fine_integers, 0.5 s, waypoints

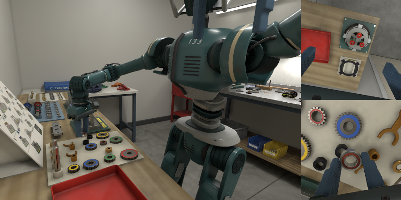R 444 -238 64, 1 0 -100, 74 67 0, 34. L 289 300 433, 0 0 -100, 0 100 0, 110. Base. Camera 564 515 379, -50 -83 -23, -86 51 3
44357,-23823,6391,12734,28647,-25,3385,28879,30012,43327,1,31414,-11,11000,0,0,0

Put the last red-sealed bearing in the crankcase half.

40676,-40961,7067,13085,28494,-91,0,28875,30020,43311,-2,31413,-2,11000,1,10,1
